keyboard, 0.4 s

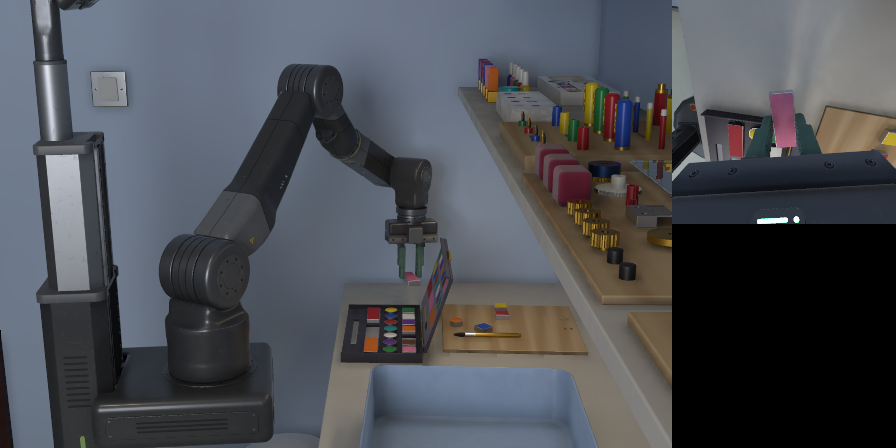R 157 648 2039, -2 100 -4, 99 3 17, 27. Base. Camera 731, 0 25 97, 100 2 0

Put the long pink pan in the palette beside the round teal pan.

> a48 f6 s77 i1 e7 l1 x27
